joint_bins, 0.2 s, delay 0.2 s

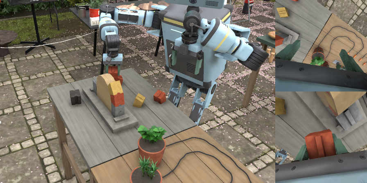R joints 117 53 -108 113 -88 79 14, 440 -261 983, -1 0 -100, 70 -72 0, 55. L joints 120 41 -72 96 104 -115 60, 458 223 1219, 0 0 -100, 0 100 0, 110. Torso joints 476. Base. Camera 1400 750 1771, -64 -54 -55, -66 75 3

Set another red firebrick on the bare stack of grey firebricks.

133 125 125 110 134 128 86 104 129 128 128 128 128 127 128 255 127 128 128 128
